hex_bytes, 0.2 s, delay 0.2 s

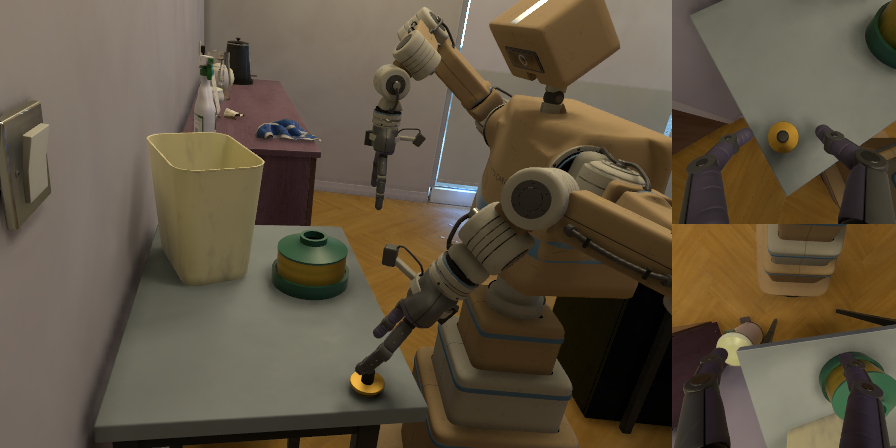R 127 362 1074, 0 100 0, -1 0 -100, 126, tips 0 -74 146, 0 74 147. L 97 431 599, -50 85 17, 32 0 95, 73, tips 0 45 146, 0 -44 146. Base. Camera 503, 4 38 92, 99 -10 0

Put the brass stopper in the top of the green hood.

8008008008008008000008008008008008008007FF80080480A7F97FD6B7800800800800800800800800800
